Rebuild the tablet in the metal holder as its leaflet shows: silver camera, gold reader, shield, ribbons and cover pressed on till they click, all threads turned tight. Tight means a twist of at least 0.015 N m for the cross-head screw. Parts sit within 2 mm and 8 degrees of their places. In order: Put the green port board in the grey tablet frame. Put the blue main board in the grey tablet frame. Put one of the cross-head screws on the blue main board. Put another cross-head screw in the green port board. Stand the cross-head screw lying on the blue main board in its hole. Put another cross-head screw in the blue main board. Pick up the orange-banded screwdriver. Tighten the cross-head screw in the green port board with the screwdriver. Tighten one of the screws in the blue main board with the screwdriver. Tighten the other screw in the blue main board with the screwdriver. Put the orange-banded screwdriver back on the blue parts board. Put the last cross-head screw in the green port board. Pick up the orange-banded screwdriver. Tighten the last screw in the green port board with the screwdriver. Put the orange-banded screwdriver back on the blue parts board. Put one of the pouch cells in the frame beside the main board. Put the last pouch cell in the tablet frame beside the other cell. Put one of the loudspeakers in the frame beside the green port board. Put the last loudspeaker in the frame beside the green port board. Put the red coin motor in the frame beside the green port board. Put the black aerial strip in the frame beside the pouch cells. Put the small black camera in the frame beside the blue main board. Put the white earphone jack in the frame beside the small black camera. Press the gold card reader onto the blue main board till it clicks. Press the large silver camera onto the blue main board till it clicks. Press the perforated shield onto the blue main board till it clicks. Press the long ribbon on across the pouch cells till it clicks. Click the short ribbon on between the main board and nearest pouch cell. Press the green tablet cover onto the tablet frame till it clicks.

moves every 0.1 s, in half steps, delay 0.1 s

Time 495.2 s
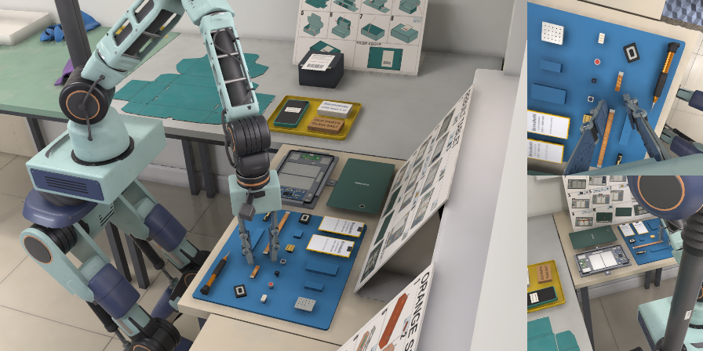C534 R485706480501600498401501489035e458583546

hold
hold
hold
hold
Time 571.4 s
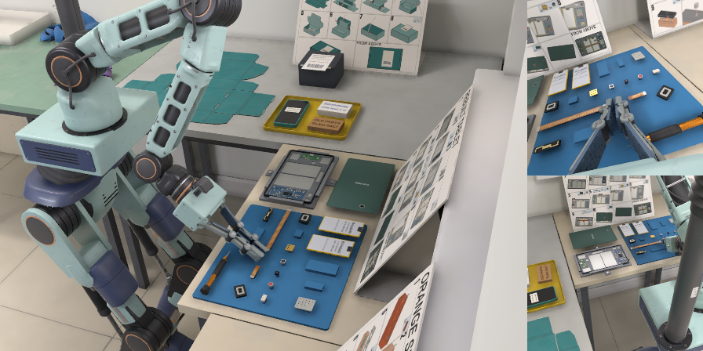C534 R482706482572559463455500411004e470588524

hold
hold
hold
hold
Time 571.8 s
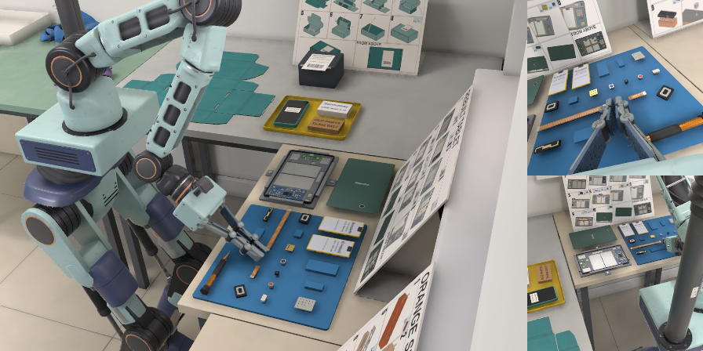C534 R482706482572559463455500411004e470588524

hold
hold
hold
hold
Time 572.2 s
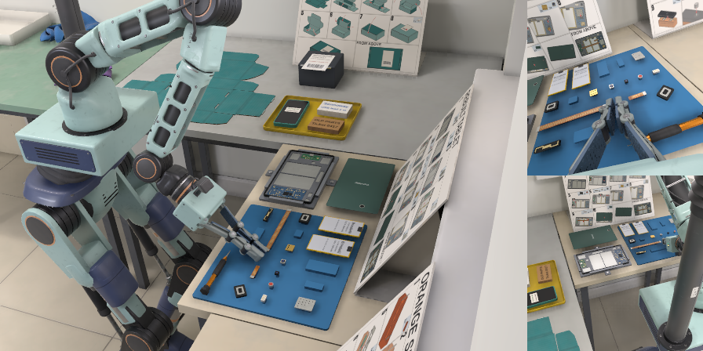C534 R482706482572559463455500411004e470588524

hold
hold
hold
hold
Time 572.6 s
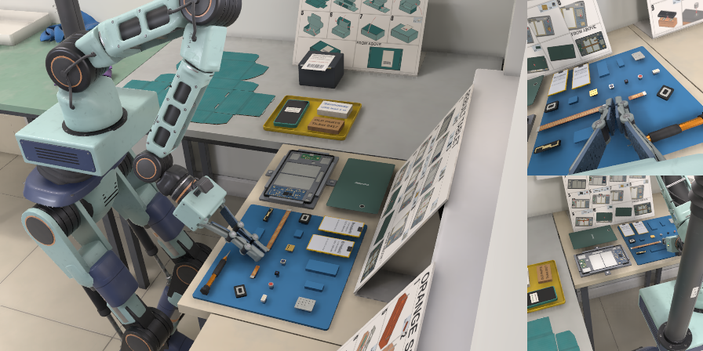C534 R482706482572559463455500411004e470588524

hold
hold
hold
hold
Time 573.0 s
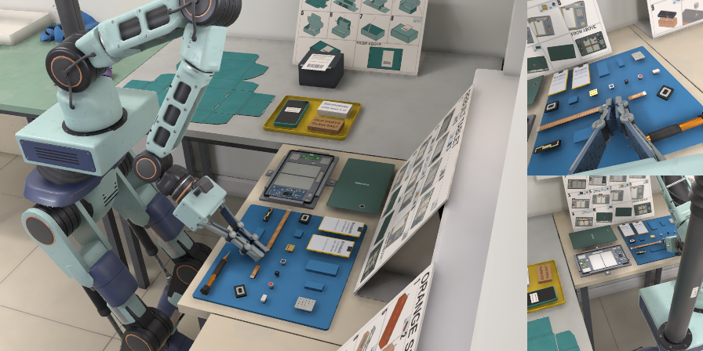C534 R482706482572559463455500411004e470588524

hold
hold
hold
hold
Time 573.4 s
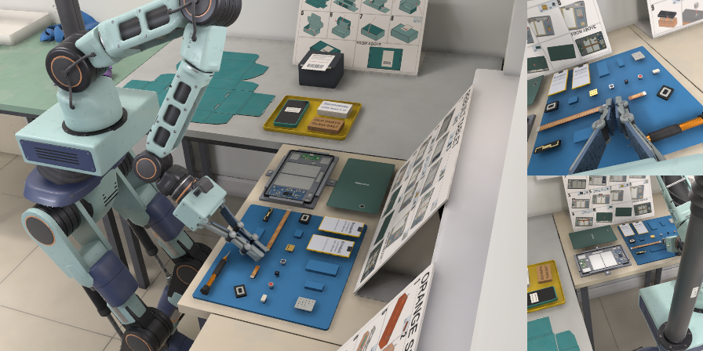C534 R482706482572559463455500411004e470588524

R500500500
hold
R500498500
R500496500
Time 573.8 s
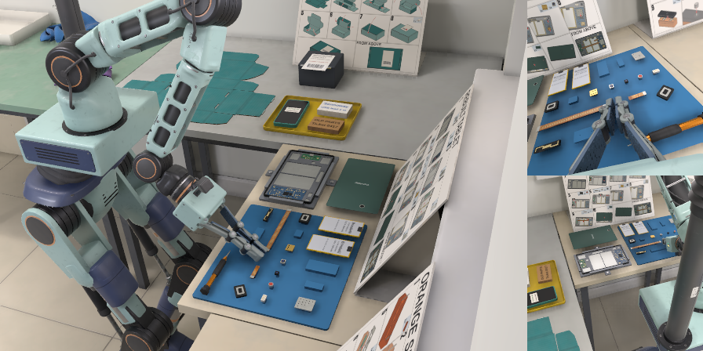C534 R482706482572559463455500411004e470588524

R500494500
R500492500
hold
hold
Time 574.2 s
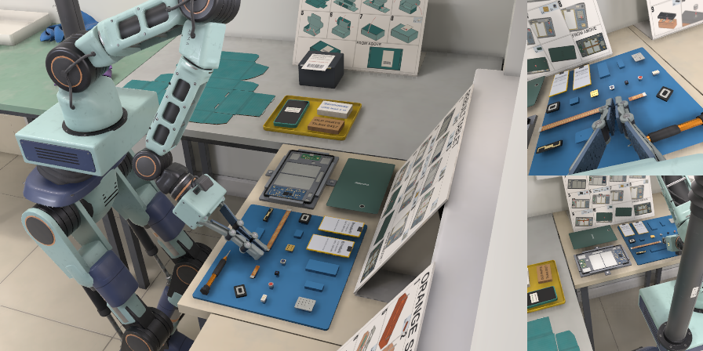C534 R482705482572559463455500411004e470587525

hold
hold
hold
hold
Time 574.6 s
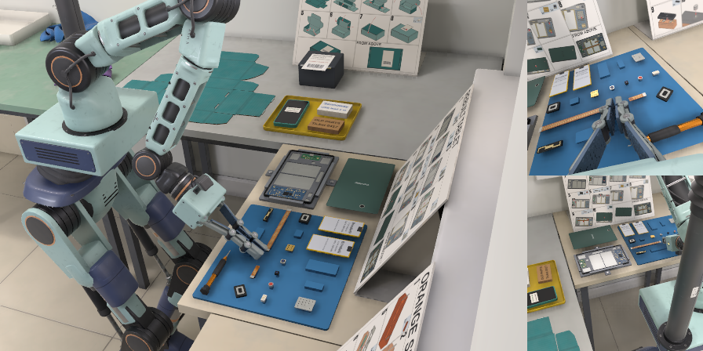C534 R482705482572559463455500411004e470587525

hold
hold
R500492500501500503500e498486513
R502486501504500506500e495472529
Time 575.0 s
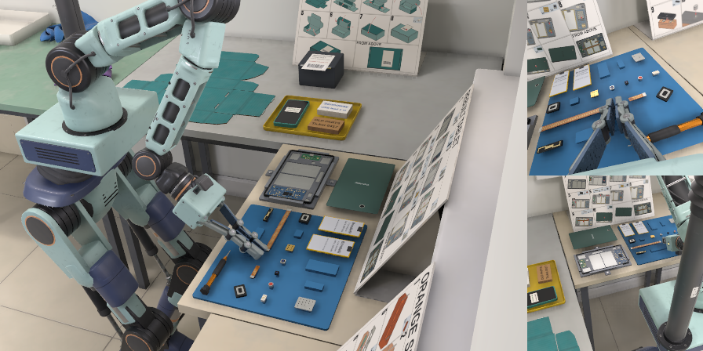C534 R482704482572559463455500411004e470586526

R505484507509496513500e490456548
R508484511510494520500e483442563
R507484512510494525500e476438564
R506484516512494526500e467436549
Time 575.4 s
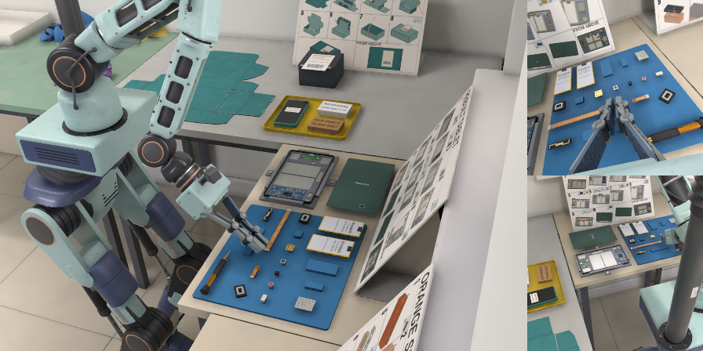C534 R484701484564571471458500409004e466575537

R507488523510492525500e462438533
R510492529508490524500e459446525
R508496533509490522500
R508496533509490522500
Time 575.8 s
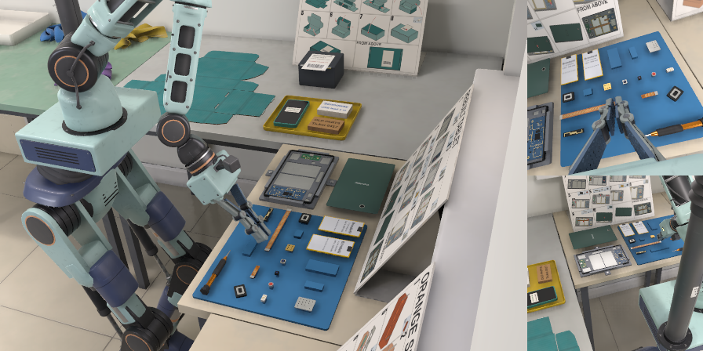C534 R485699490552583481465500406004e458563543

R508496533508488524500
R510496534508490524500
R508498537507494523500
R507500541507498523500
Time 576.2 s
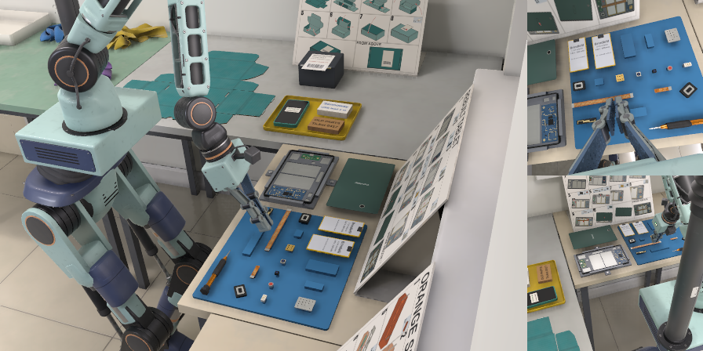C534 R487698498537592489471500404004e450555543

R509500542507500521500e480486499
R511500541507500521500e505502531
R511502545507500523500
R510504549507500526500
